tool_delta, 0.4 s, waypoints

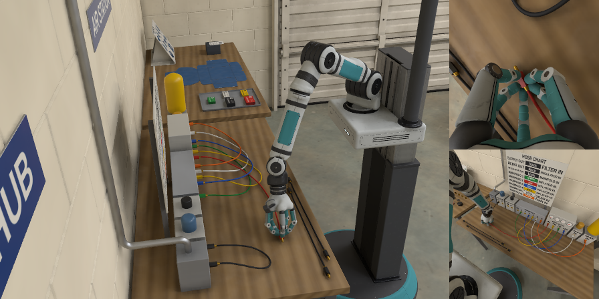R 151 1097 1308, 3 93 -35, -8 36 93, 21, tips 0 -23 144, 14 -5 142, 10 13 143, -10 12 143, -14 -5 142. Base. Camera 1118, -3 49 87, 100 5 0

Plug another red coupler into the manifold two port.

R500501496526500500483t500503500i498501500m497497499r504497499l502501500 B500500500
